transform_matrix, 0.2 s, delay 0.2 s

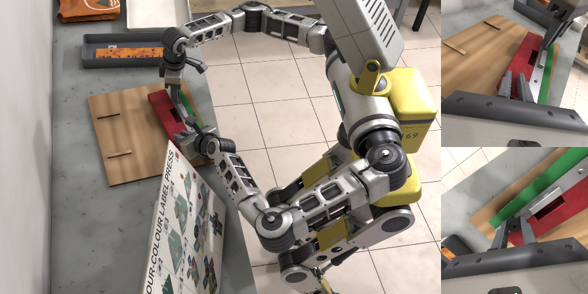R 513 -272 53, 0 0 -100, 17 98 0, 26. L 507 -102 49, 46 -71 -52, -84 -54 -1, 14. Base. Camera 577 995 1314, -11 -63 -77, -99 11 5
right matrix: -0.985 0.173 0.001 0.513 0.173 0.985 -0.001 -0.272 -0.001 -0.001 -1.000 0.053; gripper: 0.026
left matrix: 0.281 -0.840 0.464 0.507 -0.443 -0.542 -0.714 -0.102 0.851 -0.006 -0.525 0.049; gripper: 0.014
base: 0.000 0.000 0.000

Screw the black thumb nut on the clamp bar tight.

right matrix: -0.500 0.866 0.000 0.513 0.866 0.500 -0.001 -0.272 -0.001 0.000 -1.000 0.050; gripper: 0.018
left matrix: 0.294 -0.838 0.460 0.507 -0.459 -0.546 -0.701 -0.100 0.839 -0.005 -0.545 0.039
